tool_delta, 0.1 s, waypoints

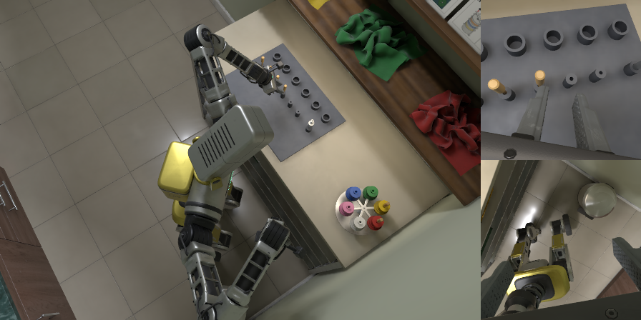R 97 1193 137, 0 100 0, -24 0 -97, 110. L 191 1510 859, 59 80 9, 16 0 -99, 28. Base. Camera 1666, 1 95 32, 100 -1 0

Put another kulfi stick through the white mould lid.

R500501500500500500500 L484478499502505498500
